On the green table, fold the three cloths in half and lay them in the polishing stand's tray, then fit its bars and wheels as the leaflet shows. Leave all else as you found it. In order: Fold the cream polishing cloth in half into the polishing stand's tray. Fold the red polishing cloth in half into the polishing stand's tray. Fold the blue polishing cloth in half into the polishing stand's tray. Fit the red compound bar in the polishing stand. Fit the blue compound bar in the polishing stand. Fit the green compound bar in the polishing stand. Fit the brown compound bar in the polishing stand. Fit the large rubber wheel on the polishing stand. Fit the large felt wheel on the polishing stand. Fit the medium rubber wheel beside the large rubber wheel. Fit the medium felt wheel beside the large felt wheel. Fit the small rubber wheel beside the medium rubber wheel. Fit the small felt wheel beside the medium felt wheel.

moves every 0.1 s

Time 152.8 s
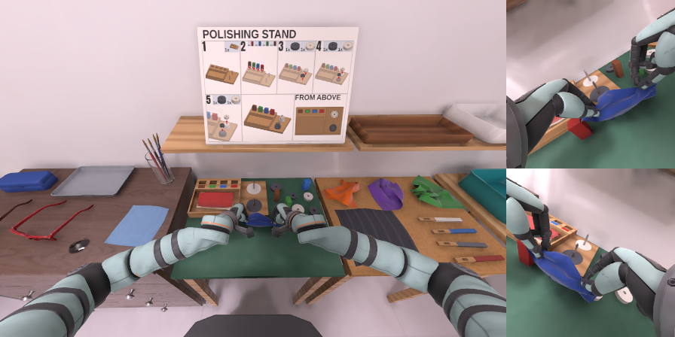C544 R520642327462592508499491600000t514534603i514545603m506538553e604604267 L495641326534593510502510401000t513463605i513452606m505462553e413611268 E500537

R500519486495500500500 L500520486494500500500
R499517484495500500500 L499517484495500500500
R499515483496500499500e501503495 L499514483496500500500e497502493
R500512482498500499500 L499512482
R500510482499500500500 L500510483499500500500
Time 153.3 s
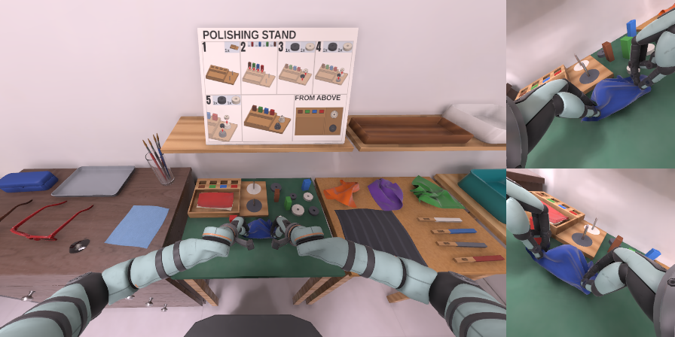C544 R520653318463593500499500600000t514534603i514545603m506538553e604607263 L496653318534594501502500400000t513463605i513452606m505462553e412614263 E500537

R500508482 L500508482
R500506482 L500506482
R500504483 L500505483
R500503485 L500503485
R500501491 L500501491
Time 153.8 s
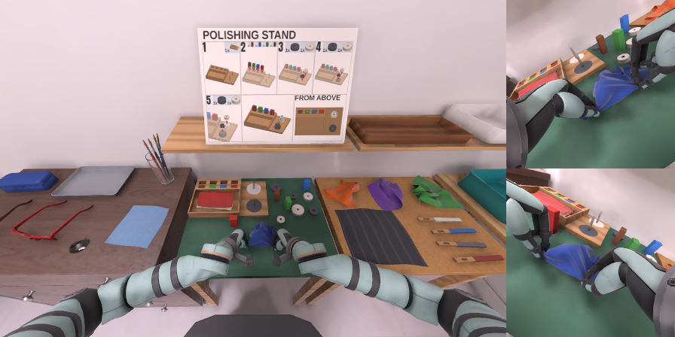C544 R520657309462593499499500600000t514534603i514545603m506538553e605610257 L496657309534594501502500400000t513463605i513452606m505462553e412617257 E500537

hold
L500499499
hold
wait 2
R499498499
hold
